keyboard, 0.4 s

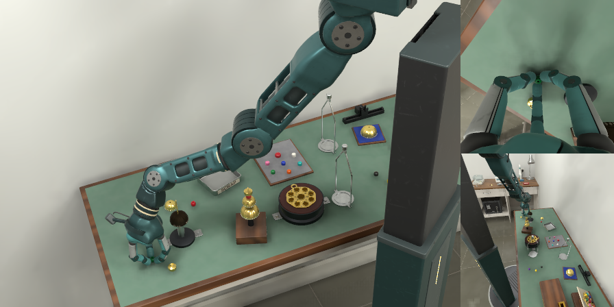R -310 1343 1180, 0 100 0, 75 0 67, 11, tips 0 -12 152, 13 7 152, -13 8 152. Base. Camera 2179, -5 65 76, 100 8 0

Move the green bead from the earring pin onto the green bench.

> r4 s1 z21 thumb 0 -15 0 index 11 6 0 middle -11 6 0
